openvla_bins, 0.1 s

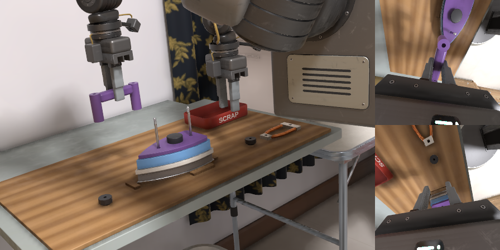R 101 -50 1168, 11 94 31, 49 22 -85, 40. L -154 -66 1027, 11 94 31, 64 18 -75, 20. Base. Camera 1237, -10 -94 -31

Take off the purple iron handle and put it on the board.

121 122 121 133 166 141 92 117 142 126 128 128 128 1 128 128 128
